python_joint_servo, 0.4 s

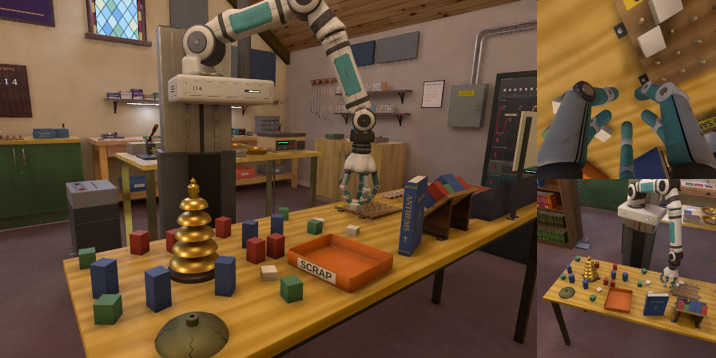R joints -53 63 93 3 24 30, 373 424 795, -3 0 -100, 94 34 -2, 46, tips 0 -32 147, 30 -10 147, 18 25 146, -18 25 146, -30 -9 147. Torso joints 813. Camera 1189 -279 1055, -89 41 -19, 42 91 2
arm.servo_j([-0.924, 1.104, 1.631, 0.052, 0.420, 0.530])
arm.gripper.move(0.046)
arm.move_thumb(0.000, -0.032, 0.147)
arm.move_index(0.030, -0.010, 0.147)
arm.move_middle(0.018, 0.025, 0.146)
arm.move_ring(-0.018, 0.025, 0.146)
arm.move_little(-0.030, -0.009, 0.147)
torso.move(0.813)

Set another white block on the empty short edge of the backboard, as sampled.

arm.servo_j([-0.750, 1.130, 1.618, 0.005, 0.398, 0.276])
arm.gripper.move(0.047)
arm.move_ring(-0.018, 0.026, 0.146)
